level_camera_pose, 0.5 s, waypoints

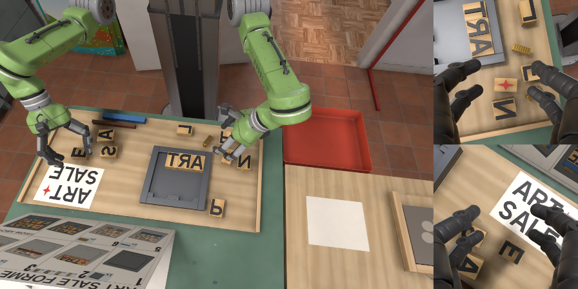R -375 634 304, 24 87 -44, -88 1 -47, 60, tips 18 -38 147, 18 38 147, -18 38 147, -18 -38 146. L 43 623 346, -45 88 15, 32 0 95, 60, tips 18 38 147, 18 -38 147, -18 -38 147, -18 38 146. Base. Camera 751, 2 88 47, 100 -3 0
R406658326524587456412501453060t500500500i500500500m500500500r500500500 L511656337455588515532500595060t500500500i500500500m500500500r500500500 B500500500

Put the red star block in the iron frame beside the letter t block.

R408657327523587456412500453060i500501500 L513656338454588515532501595060 B502498499
